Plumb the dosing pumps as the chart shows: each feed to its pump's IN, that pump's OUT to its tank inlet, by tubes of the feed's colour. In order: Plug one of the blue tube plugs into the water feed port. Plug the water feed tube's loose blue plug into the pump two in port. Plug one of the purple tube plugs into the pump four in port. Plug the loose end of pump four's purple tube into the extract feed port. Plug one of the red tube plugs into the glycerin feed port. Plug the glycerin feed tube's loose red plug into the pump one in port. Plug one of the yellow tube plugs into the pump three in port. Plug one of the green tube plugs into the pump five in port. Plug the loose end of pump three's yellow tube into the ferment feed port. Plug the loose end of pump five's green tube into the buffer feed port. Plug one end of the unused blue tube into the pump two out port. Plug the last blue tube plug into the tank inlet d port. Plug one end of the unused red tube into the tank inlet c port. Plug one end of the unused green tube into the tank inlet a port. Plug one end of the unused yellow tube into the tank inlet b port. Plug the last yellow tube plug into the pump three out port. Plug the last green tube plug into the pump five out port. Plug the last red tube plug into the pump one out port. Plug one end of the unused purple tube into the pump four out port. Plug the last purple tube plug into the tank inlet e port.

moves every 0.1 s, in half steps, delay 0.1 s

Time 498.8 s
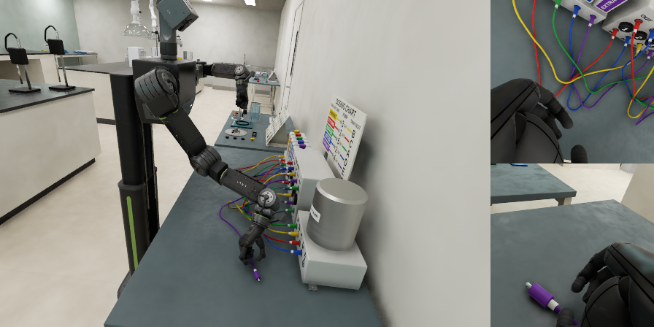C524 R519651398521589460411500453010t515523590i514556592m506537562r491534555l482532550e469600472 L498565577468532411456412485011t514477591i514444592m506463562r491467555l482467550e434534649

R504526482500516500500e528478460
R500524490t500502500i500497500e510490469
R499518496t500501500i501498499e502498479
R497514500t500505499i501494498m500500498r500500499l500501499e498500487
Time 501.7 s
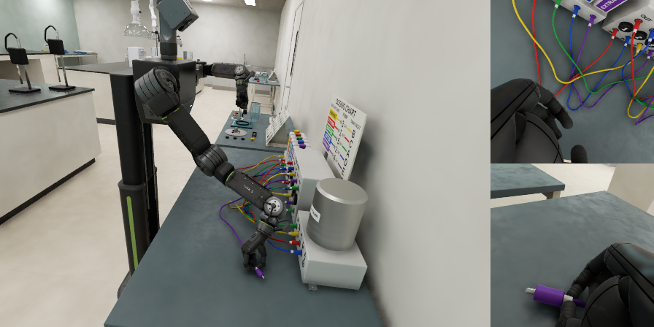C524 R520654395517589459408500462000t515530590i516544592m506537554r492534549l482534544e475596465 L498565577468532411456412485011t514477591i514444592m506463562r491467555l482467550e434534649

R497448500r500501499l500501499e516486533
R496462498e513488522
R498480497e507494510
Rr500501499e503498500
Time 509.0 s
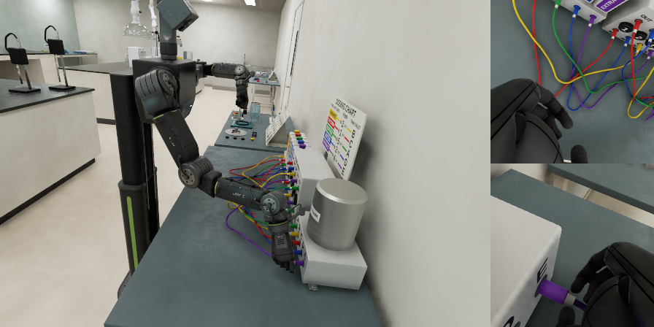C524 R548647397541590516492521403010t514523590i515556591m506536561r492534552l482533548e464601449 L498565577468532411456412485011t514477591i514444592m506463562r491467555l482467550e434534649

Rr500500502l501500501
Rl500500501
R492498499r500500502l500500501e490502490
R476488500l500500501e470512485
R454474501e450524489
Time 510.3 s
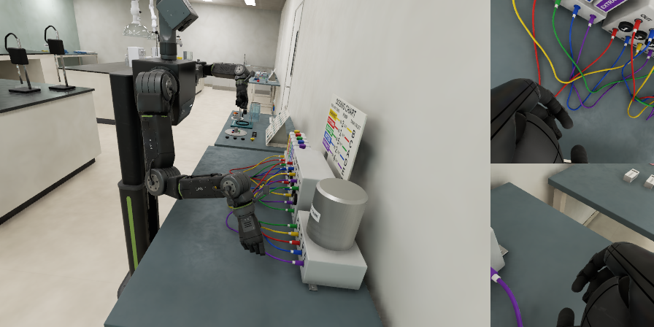C524 R521629395539589525515521403011t514523590i514556591m506537563r492534555l482533550e435608441 L498565577468532411456412485011t514477591i514444592m506463562r491467555l482467550e434534649

R404428485503454498500e358416383
R402426486503458498500e366400399
R413430488503466498500e384400420
R427440491503476498500e407410441
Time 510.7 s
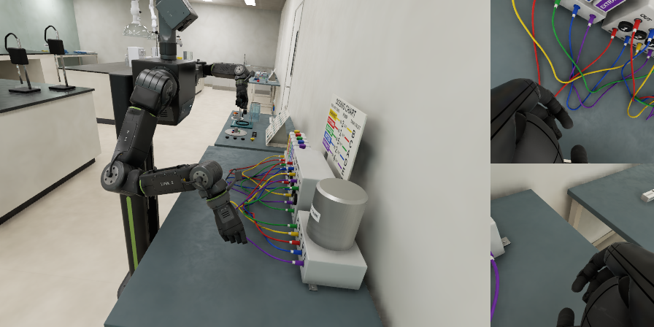C524 R504618393533588535540520411011t514523590i514556591m506537563r492534555l482533550e411596422 L498565577468532411456412485011t514477591i514444592m506463562r491467555l482467550e434534649

R448454493502486499500e434432463
R464468494e458452479
R479480495
hold
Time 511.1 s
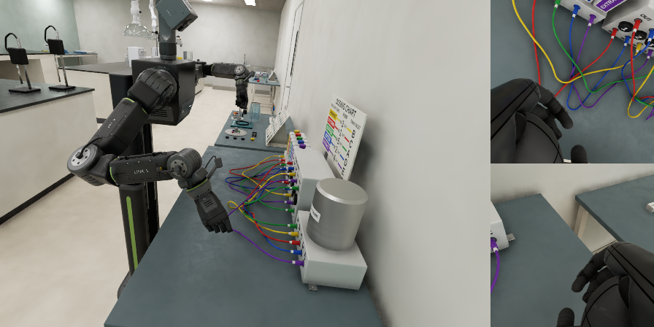C524 R494609392530587539549521415011t514523590i514556591m506537563r492534555l482533550e398583414 L498565577468532411456412485011t514477591i514444592m506463562r491467555l482467550e434534649

hold
R497500500
hold
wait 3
R500498503
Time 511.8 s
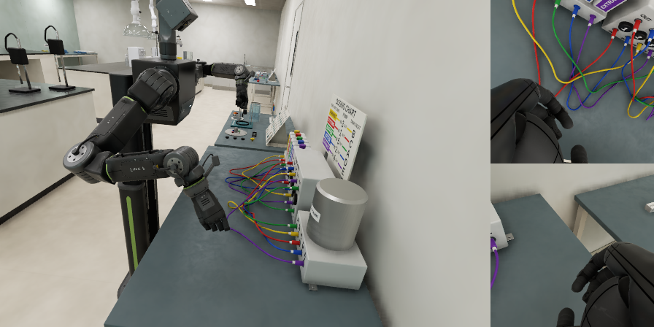C524 R493608391530587539549521416011t514523590i514556591m506537563r492534555l482533550e396582413 L498565577468532411456412485011t514477591i514444592m506463562r491467555l482467550e434534649

hold
hold
hold
hold
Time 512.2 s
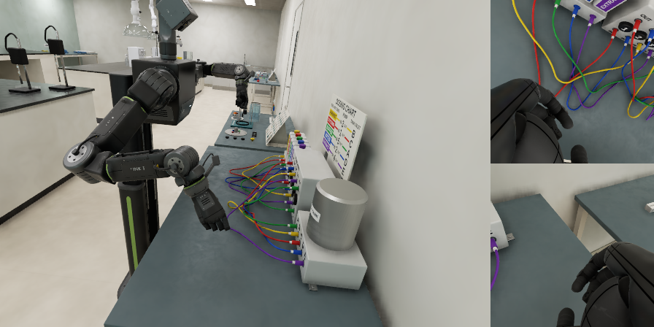C524 R493608392530587539549521416011t514523590i514556591m506537563r492534555l482533550e396582413 L498565577468532411456412485011t514477591i514444592m506463562r491467555l482467550e434534649

hold
hold
hold
hold
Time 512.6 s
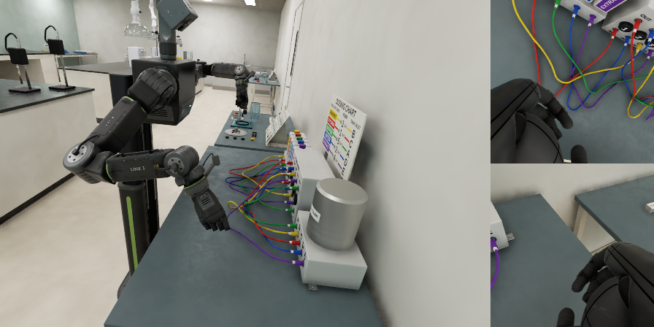C524 R493608392530587539549521416011t514523590i514556591m506537563r492534555l482533550e396582413 L498565577468532411456412485011t514477591i514444592m506463562r491467555l482467550e434534649

hold
hold
hold
hold
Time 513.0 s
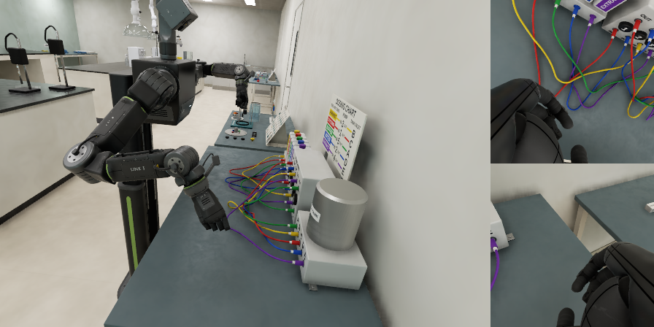C524 R493608392530587539549521416011t514523590i514556591m506537563r492534555l482533550e396582413 L498565577468532411456412485011t514477591i514444592m506463562r491467555l482467550e434534649

done
